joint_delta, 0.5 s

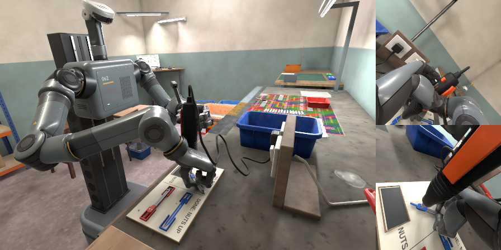R joints 32 51 -22 98 62 -70 -2, 643 -265 11, -1 -1 -100, 84 54 -2, 0, tips 17 34 108, 24 53 109, 6 45 63, -13 39 58. L joints 39 7 -48 90 -14 -24 136, 601 -225 189, 14 -99 0, -99 -14 -1, 37, tips 17 -20 124, 26 -75 125, 6 -74 124, -13 -37 60. Torso joints 501. Base. Camera 816 -664 370, -42 83 -37, 90 43 -5

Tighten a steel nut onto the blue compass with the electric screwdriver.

R499500500500499501500501t501508497i499492495m500500500r500501500 L496499501499497504499485t506464488i498518496m500517494r500500500
